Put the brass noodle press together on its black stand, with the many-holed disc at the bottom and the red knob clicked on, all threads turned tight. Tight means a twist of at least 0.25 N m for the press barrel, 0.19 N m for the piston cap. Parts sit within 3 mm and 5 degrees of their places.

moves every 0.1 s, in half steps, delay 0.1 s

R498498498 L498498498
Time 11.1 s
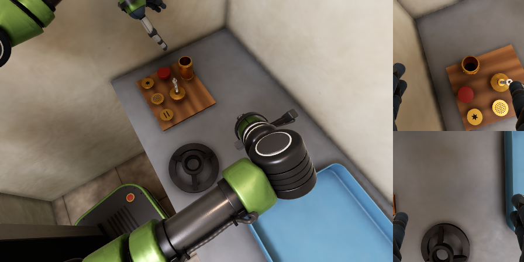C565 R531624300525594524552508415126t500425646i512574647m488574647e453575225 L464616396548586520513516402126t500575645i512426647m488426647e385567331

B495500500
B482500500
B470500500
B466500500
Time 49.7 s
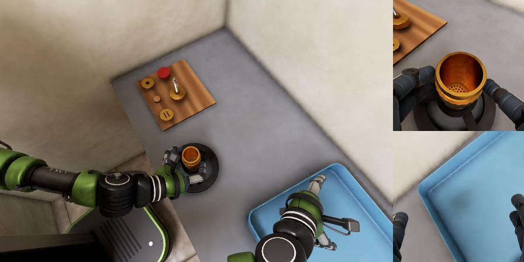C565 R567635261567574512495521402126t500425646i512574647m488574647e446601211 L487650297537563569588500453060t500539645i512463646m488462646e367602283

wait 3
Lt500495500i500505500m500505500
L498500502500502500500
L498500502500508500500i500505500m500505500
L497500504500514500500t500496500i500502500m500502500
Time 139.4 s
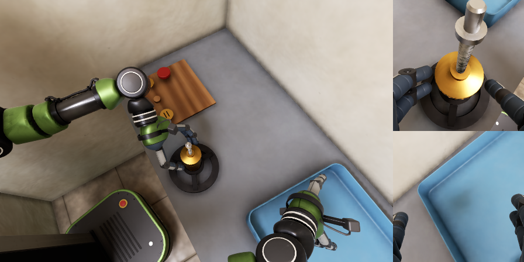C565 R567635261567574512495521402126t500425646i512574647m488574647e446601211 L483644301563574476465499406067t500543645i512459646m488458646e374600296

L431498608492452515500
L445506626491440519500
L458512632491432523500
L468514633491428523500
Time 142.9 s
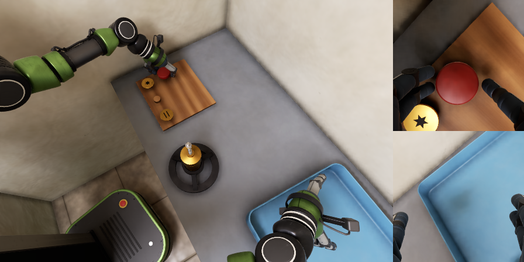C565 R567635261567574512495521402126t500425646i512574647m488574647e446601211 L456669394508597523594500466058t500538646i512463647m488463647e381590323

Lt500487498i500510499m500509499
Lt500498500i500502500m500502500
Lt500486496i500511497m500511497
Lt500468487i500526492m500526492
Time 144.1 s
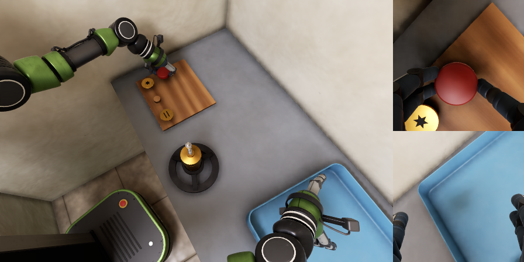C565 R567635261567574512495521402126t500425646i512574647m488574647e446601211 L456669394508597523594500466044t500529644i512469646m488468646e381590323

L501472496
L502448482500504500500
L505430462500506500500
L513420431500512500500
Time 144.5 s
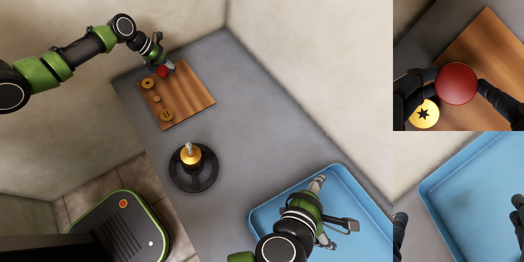C565 R567635262567574512495520402126t500425646i512574647m488574647e446601211 L456663392508597523594500465044t500529644i512469646m488468646e381591322

L519418404500516500500
L524420382500522502500
L525426372500524502500
L526428366500528502500
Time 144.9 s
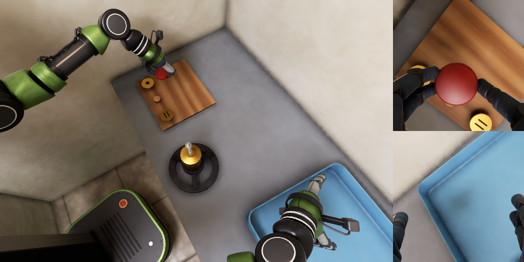C565 R567635261567574512495521402126t500425646i512574647m488574647e446601211 L460649376510597522590501456044t500529644i512469646m488468646e377596312

L526432366500530502500
L526430366500532502500
L528430366500532502500
L528430366500532502500
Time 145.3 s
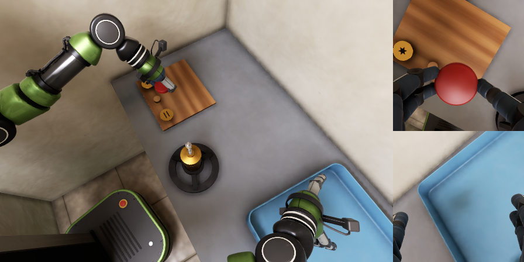C565 R567635261567574512495521402126t500425646i512574647m488574647e446601211 L465637353513597521580502440044t500529644i512469646m488468646e374599303

L528430366500532502500
L528432366500532502500
L528430365498532502500
L528430366498530502500
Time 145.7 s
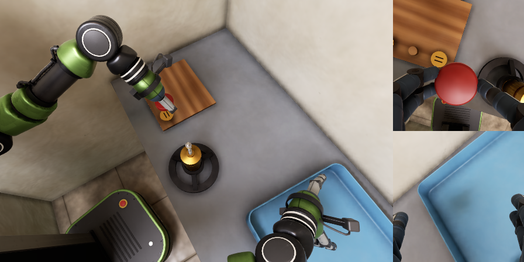C565 R567635261567574512495521402126t500425646i512574647m488574647e446601211 L470625329516597519567504426044t500529644i512469646m488468646e375599298

L526430366498528502500
L527434372500526500500
L526438378500522500500
L528452399500516500500
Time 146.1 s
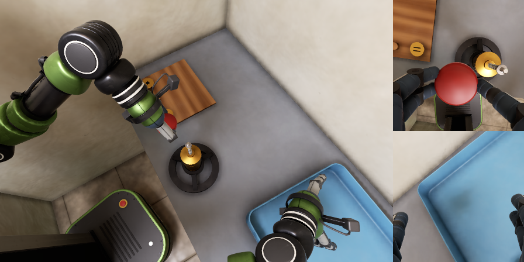C565 R567635261567574512495521402126t500425646i512574647m488574647e446601211 L475614306518597516554504416044t500529644i512469646m488468646e380598294

L526466423498510500500
L524486457
L518500484498504500500
L510504499
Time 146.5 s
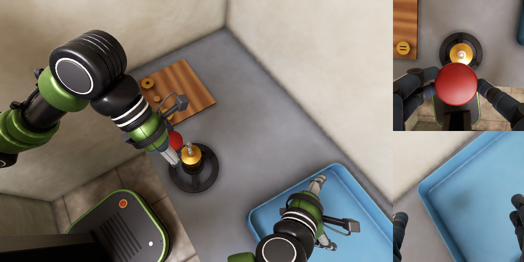C565 R567635261567574512495521402126t500425646i512574647m488574647e446601211 L480608294519597515549504413044t500529644i512469646m488468646e386596291

L504504503
hold
hold
hold
L507500505t500457477m500541483
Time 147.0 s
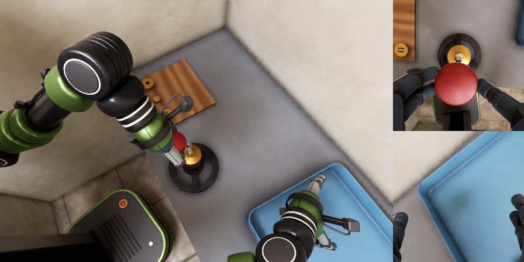C565 R567635261567574512495521402126t500425646i512574647m488574647e446601211 L481609294519597514548504412044t500529644i512469646m488468646e387596291

L519502513
L532506520
L535510523
L526518518
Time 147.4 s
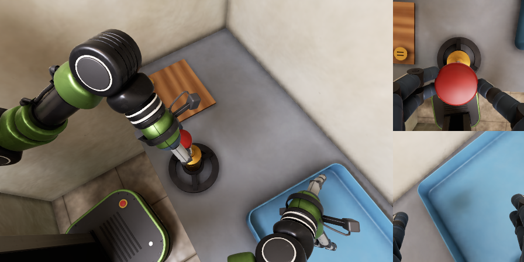C565 R567635261567574512495521402126t500425646i512574647m488574647e446601211 L485610296519597514548504412044t500529644i512469646m488468646e389595292

L513522510
L500524502
L496520499
L496518499
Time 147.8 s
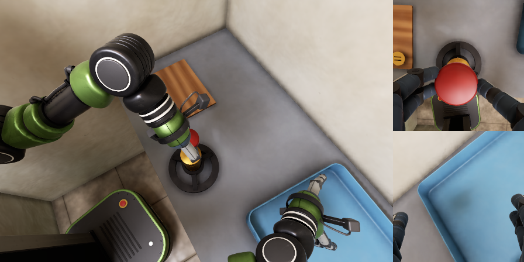C565 R567635261567574512495521402126t500425646i512574647m488574647e446601211 L488614298519597514548504412044t500529644i512469646m488468646e391594293

L498518500
hold
hold
hold
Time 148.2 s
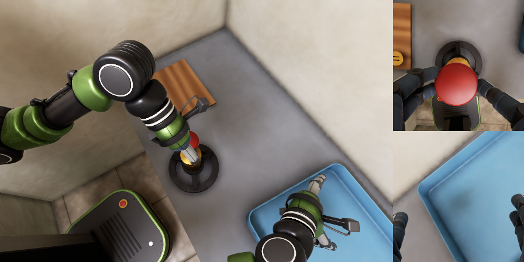C565 R567635261567574512495521402126t500425646i512574647m488574647e446601211 L488617298519597514548504412044t500529644i512468646m488468646e390594292

L498508502
L498514502
L498520502
L498526502
L498532502t500456476i500540484m500539485
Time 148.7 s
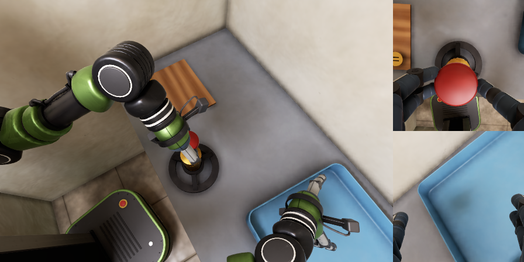C565 R567635261567574512495521402126t500425646i512574647m488574647e446600211 L488617298519597515548503412044t500529644i512468646m488468646e390594292

L498536502
L498538502
hold
hold
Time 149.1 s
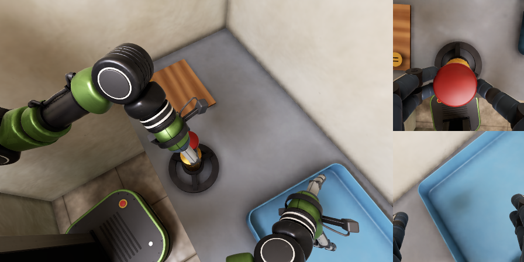C565 R566635261567573512495521402126t500425646i512574647m488574647e446600211 L488617297520597515548504413044t500528643i512467646m488467646e390595292

L497528504
L497522504
L497512504
L497504504
L497498504
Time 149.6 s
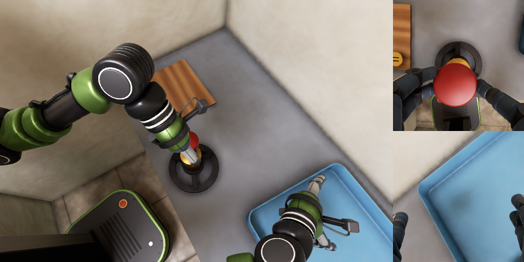C565 R567635261567574512495521402126t500425646i512574647m488574647e446601211 L488617297519597515548504413044t500528643i512467646m488467646e390595292

L498494502
L498492502
hold
hold
